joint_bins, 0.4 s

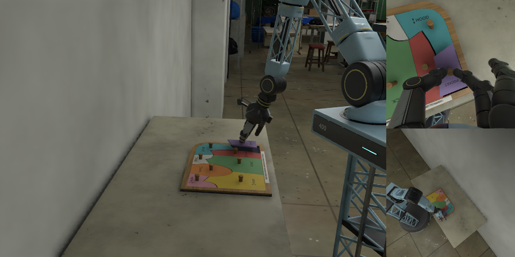R joints 88 40 9 134 -18 -17 71, 200 -539 69, 23 -35 -91, -72 -69 8, 11, tips 0 -20 175, 30 94 176, 0 15 177, -30 94 176. Torso joints 579. Camera 941 917 681, -31 -89 -34, -95 32 1

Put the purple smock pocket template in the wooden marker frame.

133 132 128 127 124 123 126 0 128 128 128 128 128 128 128 128 128 128 128 128 128
